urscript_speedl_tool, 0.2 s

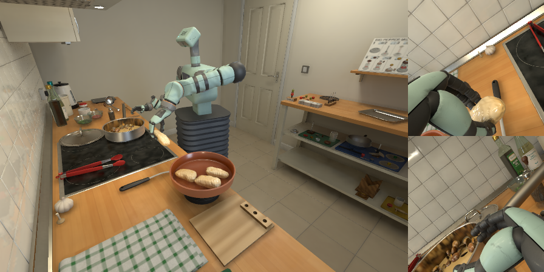R -476 434 1286, 1 10 -99, -100 0 -1, 47, tips 13 10 105, 17 69 106, 3 69 105. L -202 350 736, -10 99 6, 57 0 82, 25, tips 13 -18 105, 18 -54 105, 3 -57 106. Base. Camera 1437, 0 44 90, 100 1 0

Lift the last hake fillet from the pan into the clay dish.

speedl(in_tool([0.000, 0.000, 0.000, 0.00, 0.00, 0.00]), a=5) # right
rq_move(107) # right
set_thumb([0.000, 0.000, 0.000]) # right
set_index([0.000, 0.000, 0.000]) # right
set_middle([0.000, 0.000, 0.000]) # right
speedl(in_tool([-0.232, 0.026, -0.021, 0.00, -0.04, -0.19]), a=5) # left
rq_move(224) # left
set_thumb([0.000, 0.000, 0.000]) # left
set_index([0.000, 0.000, 0.000]) # left
set_middle([0.000, 0.000, 0.000]) # left
set_base([0.000, 0.000, 0.00])
